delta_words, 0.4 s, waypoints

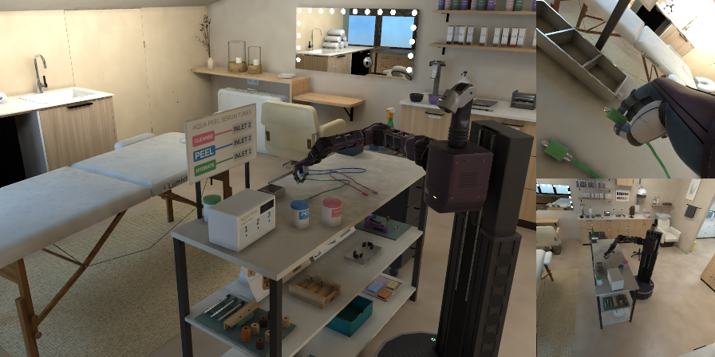R 142 774 2020, -5 100 -2, -81 -3 59, 8, tips 13 31 103, 20 53 104, 5 51 104, -8 34 49, -18 34 44. Base. Camera 1713, 0 35 94, 100 0 0

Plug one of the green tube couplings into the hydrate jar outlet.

R up 15 tipaway 0 close 8t502515495i499490498m500493498r500501499l500500499 B500500500
